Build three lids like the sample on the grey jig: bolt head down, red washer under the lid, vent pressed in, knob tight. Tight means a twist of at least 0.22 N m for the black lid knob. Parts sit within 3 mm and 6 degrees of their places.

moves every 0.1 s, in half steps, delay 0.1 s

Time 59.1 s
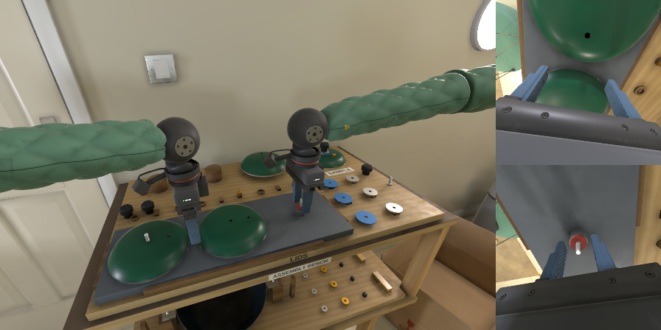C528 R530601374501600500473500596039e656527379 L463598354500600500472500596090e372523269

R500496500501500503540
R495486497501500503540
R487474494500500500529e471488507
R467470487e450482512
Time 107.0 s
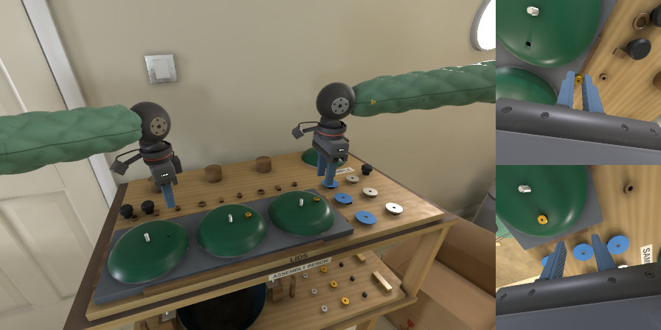C528 R552592395500600500485500599059e678526368 L445592366500600501451499587014e369525264

R547534576500496500500 L516494419498496499500e485510458
R541544564500496500500 L513504439498496499500
R532552549503496499500 L510514461
R521548529503496499500e489522512 L505514482
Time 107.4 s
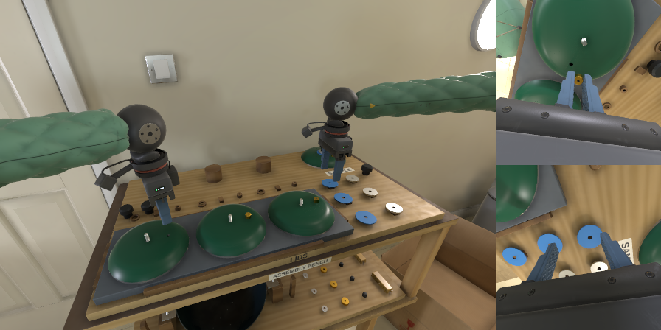C528 R561600410500600499482501598067e682533368 L448592351500600500449500586014e367527255

R510540514e483516515
R505522503
L504498498
hold
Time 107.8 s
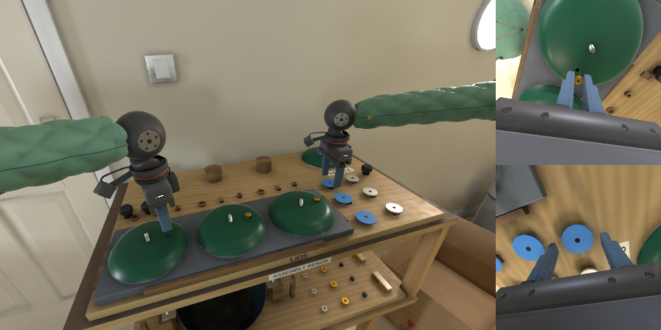C528 R563607413500600500481500598067e682535368 L448593350500600500449500586014e366527255

hold
L502512497
L502524497
L502524497
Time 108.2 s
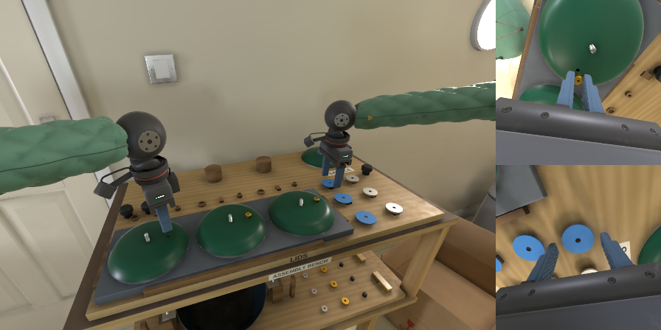C528 R563607413500600500481500598067e682535368 L449596350500600500449500586014e366528255

L502516497
L502510497
L503508499
L503504499
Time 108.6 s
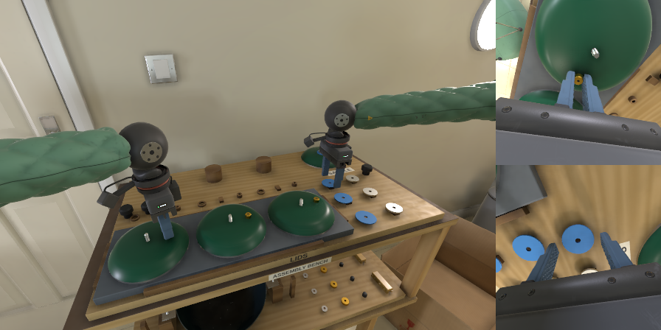C528 R563607413500600500481500598067e682535368 L449599350500600500449500586014e366529255

hold
hold
L501502498500498500510
hold
L503502499500500500500
